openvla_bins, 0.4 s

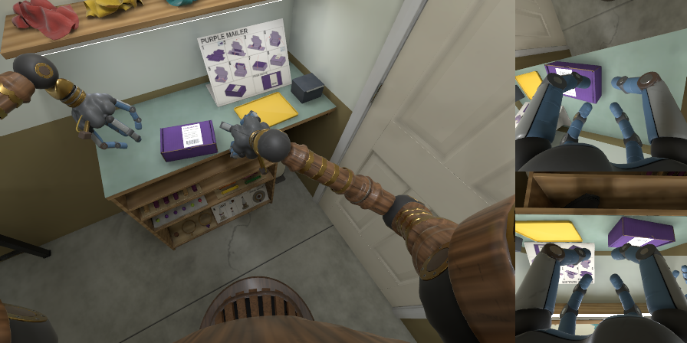R -66 -135 812, -38 -26 89, -83 -34 -45, 60, tips 0 -40 179, 40 0 179, 0 40 179, -40 0 179. L -448 -127 802, 35 42 84, -48 85 -23, 60, tips 0 40 179, 40 0 179, 0 -40 179, -40 0 179. Base. Head -7 57. Camera 1645, 0 -54 -84

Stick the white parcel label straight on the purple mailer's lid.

128 128 128 128 128 128 78 128 128 128 128 128 128 128 128 128 128 128 128 126 129 127 127 130 127 79 128 128 128 128 128 128 128 128 128 128 128 128 128 128 128 128 128
